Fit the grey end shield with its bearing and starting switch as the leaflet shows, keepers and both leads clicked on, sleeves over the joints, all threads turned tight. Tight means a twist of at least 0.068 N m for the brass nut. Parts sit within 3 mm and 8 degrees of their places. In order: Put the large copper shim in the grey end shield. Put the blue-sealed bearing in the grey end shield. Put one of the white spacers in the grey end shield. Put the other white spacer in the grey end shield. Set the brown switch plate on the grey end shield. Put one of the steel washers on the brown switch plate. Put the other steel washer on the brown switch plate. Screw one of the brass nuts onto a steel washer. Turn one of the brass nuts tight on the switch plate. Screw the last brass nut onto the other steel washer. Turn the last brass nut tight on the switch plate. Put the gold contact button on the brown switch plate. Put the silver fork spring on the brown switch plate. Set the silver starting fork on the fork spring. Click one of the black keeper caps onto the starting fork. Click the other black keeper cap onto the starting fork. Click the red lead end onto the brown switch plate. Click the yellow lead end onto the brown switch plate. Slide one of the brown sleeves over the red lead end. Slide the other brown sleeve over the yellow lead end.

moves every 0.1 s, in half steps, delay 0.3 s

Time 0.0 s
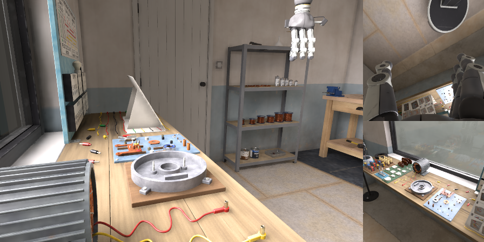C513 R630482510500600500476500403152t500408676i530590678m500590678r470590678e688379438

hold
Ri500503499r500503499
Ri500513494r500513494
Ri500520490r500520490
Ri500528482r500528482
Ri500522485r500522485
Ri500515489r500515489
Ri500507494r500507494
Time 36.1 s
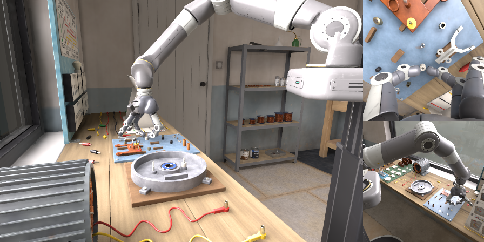C513 R463567476500600501414500550008t500483658i530619662m500514661r470625657e537433473

Rt500501497i500504497m500495496r500496503
Rt500503497i500499501m500494495r500493506
Ri500494504r500493506
Rt500505498i500491507m500494497r500492506
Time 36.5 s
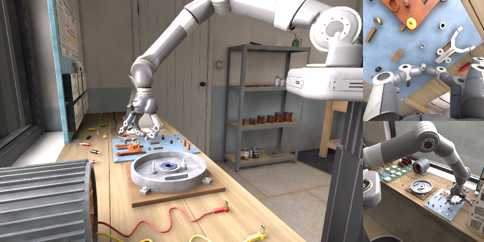C513 R463567476500600501414500550006t500483659i530619662m500513661r470624658e537433473

Ri500492506r500492506
R500498500i500492505r500492506
R500494500i500494504r500492505
R502478499i500495503r500492505
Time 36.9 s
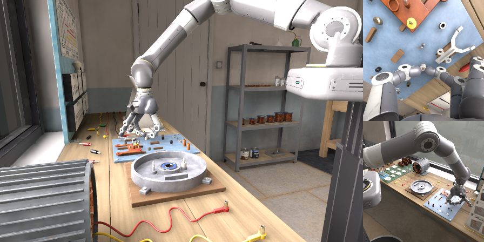C513 R463567476500600501414500550006t500483658i530613667m500513660r470614665e537433473

R501458497i500494503r500492505
R505450472498496501500i500495503r500492505
R513458433500492500500i500495502
R519472403502490499500i500495502r500496502e504460463
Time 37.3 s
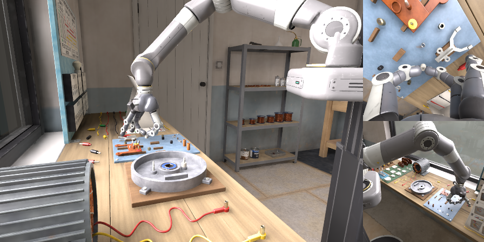C513 R464561476500600500413500550006t500483658i530604672m500513660r470604672e539429473

R523484383499488498500e500468457
R526494381499488498500i500495502e495472450
R525496382500486500500r500499500e492476448
R523496379500484500500e490480446
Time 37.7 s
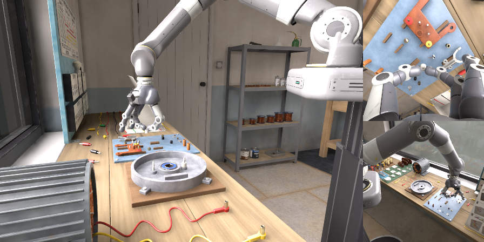C513 R468556453500600500409500542006t500483658i530598675m500513660r470599675e540420465

R525496380499484498500r500498501e489484445
R525494380499486498500r500497501e491488443
R525494380499486498500e491490443
R525496382499488498500e490494442
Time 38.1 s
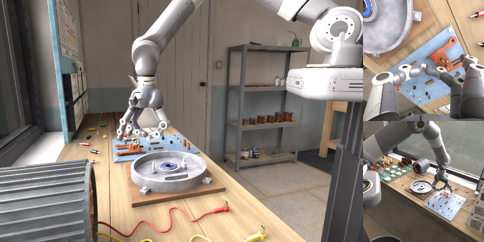C513 R473555430500600500406500533006t500483658i530595676m500513660r470598675e538415453

R522496389500490500500e491496443
R520496407500492500500e492498452
R515496430500494500500e495500465
R509498456
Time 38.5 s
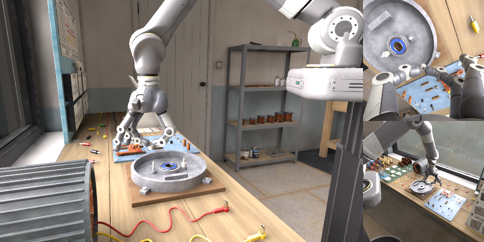C513 R478554404500600501403500524006t500483658i530595676m500513660r470595676e536414440

R506500477
R502498492
hold
R500500500
